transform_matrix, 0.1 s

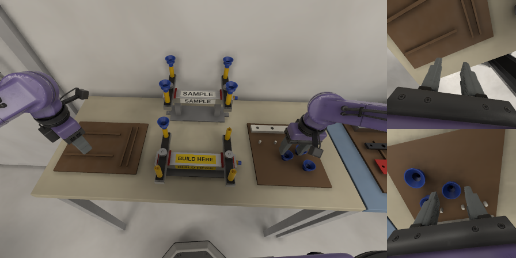R 432 -359 919, 0 0 -100, 9 100 0, 50. L 437 318 1002, 0 0 -100, -64 -77 0, 38. Base. Camera 125 -4 1464, 61 -3 -79, -5 -100 0
right matrix: -0.996 0.094 -0.003 0.432 0.094 0.996 0.001 -0.359 0.003 0.001 -1.000 0.919; gripper: 0.050
left matrix: 0.769 -0.640 0.003 0.437 -0.640 -0.769 -0.003 0.318 0.004 0.000 -1.000 1.002; gripper: 0.038
base: 0.000 0.000 0.000

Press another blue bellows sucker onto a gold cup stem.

right matrix: -0.996 0.095 -0.001 0.432 0.095 0.996 0.001 -0.360 0.001 0.001 -1.000 0.918
